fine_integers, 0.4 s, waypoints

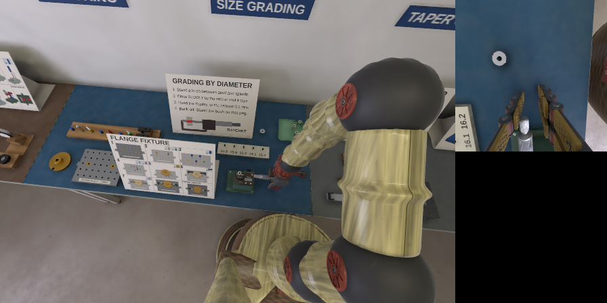R 333 75 35, 1 1 -100, -99 -16 -1, 27. Camera 34 209 937, 40 11 -91, 27 -96 0
33327,7474,3530,-23826,20338,-17,2712

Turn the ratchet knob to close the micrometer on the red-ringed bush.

34464,7356,2963,-23805,20333,-21,2626
